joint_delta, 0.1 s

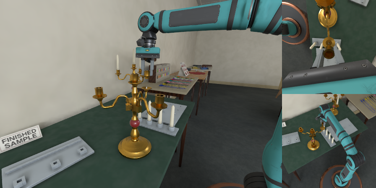R joints -20 -5 93 3 92 70, 568 193 332, -2 4 -100, 77 64 1, 31. Base. Camera 67 605 411, 77 -58 -28, -60 -80 1

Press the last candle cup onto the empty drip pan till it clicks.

R500500500500500500469 B500500500
